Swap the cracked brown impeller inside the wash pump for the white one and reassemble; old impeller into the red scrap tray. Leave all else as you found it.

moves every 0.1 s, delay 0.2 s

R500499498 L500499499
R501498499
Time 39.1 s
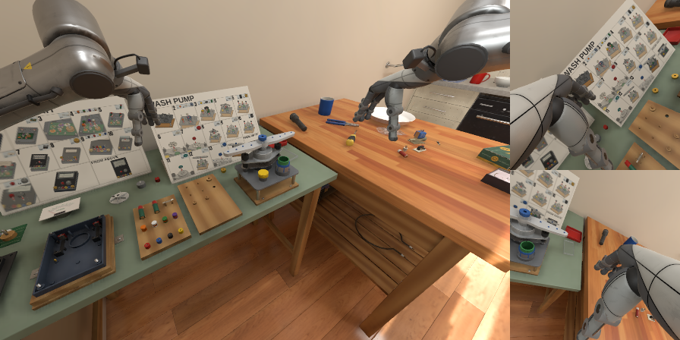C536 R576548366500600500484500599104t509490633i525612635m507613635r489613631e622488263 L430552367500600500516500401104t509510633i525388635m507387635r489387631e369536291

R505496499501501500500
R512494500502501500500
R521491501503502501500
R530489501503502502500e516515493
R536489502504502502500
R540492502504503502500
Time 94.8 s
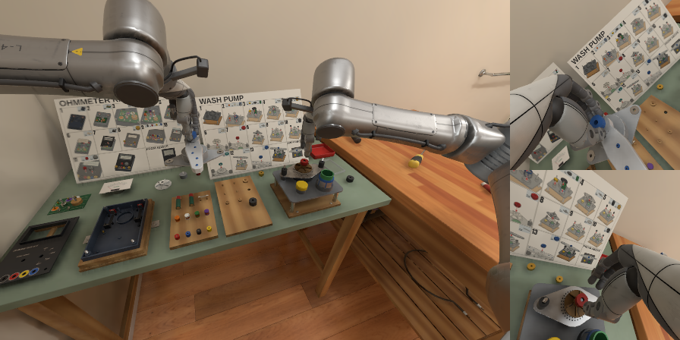C536 R539572377500600500518500598030t515527634i526574635m506574636r489544571e615543320 L456552361500600500509500400017t516467634i526433635m507433635r489453560e381506289

L454498490t501474491e474507471
L454498490t501474490e476507470
L455499490t501474490e478508470
L455499490t501474490e480508470
L499498498500500500500t501474490
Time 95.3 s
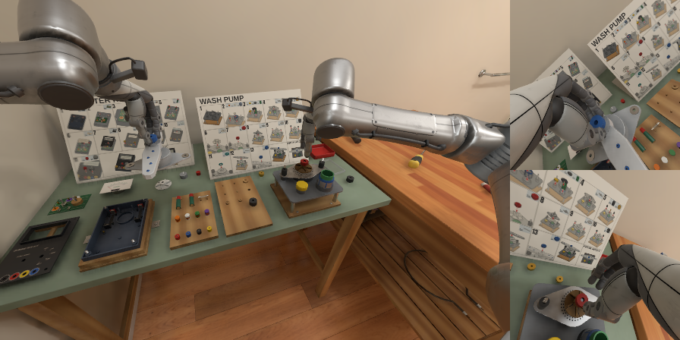C536 R539572377501600500518500598030t515527634i526574635m506574636r489544571e615543320 L433552357500600500509500400017t516467634i526433635m507433635r489453560e366509273

Lt501474490
R499499499 Lt501474490
Lt501474490
Lt501474490
Lt501474490
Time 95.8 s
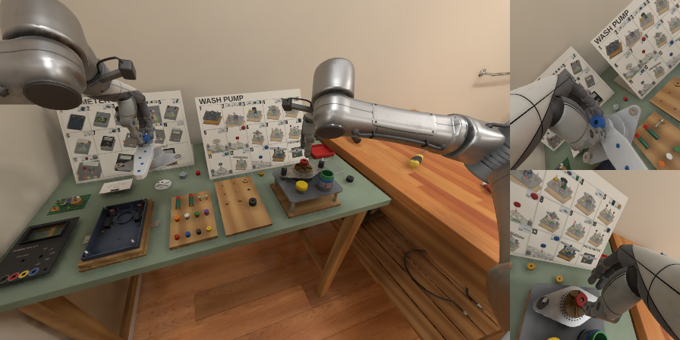C536 R539572377500600500518500598030t515527634i526574635m506574636r489544571e615543320 L431551356500600500509500400017t516467634i526433635m507433635r489453560e365510272

Lt501474490
Lt501474490
Lt501474490
L500499498t501474490
L503500499t501474490
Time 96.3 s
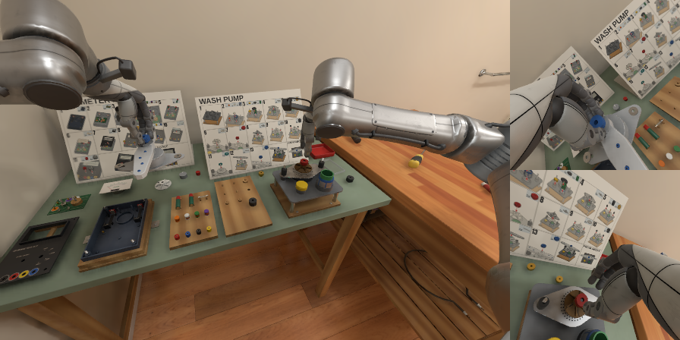C536 R539572377500600500518500598030t515527634i526574635m506574636r489544571e615543320 L431551356500600500509500400017t516467634i526433635m507433635r489453560e365510272

L507501499t501474490
L512502500t501474490
L518503501t501474490
L524504502501501500500t501474490
L528505502t500474490
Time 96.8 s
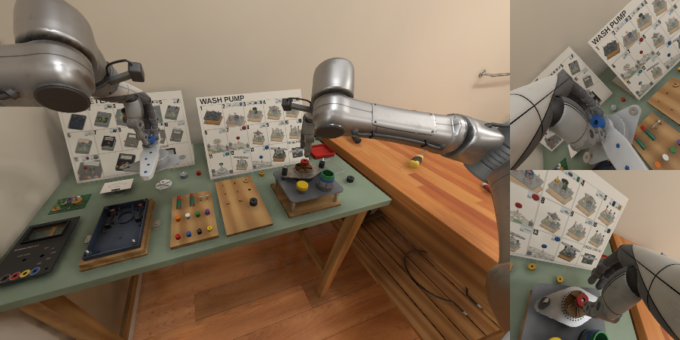C536 R539572378501600500518500598030t515527634i526574635m506574636r489544571e615543321 L435552357500600500509500400017t516467634i526433635m507433635r489453560e367510274

L529506502t500474490
L530506502t500474490
L530506502500501500500t500474490e519498521
L530506501t500474490
L529506500t500474490
